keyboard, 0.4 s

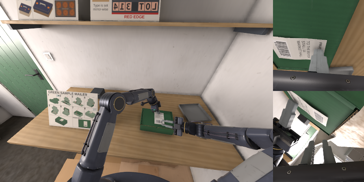R 198 572 373, -83 33 45, -12 68 -72, 17. L 191 611 495, 44 90 -4, 16 -3 99, 0. Base. Camera 1556, 1 61 79, 100 -1 0

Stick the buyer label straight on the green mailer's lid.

R> d9 f32 s37 i12 l2 L> d4 f2 s1 i2 q1 j13
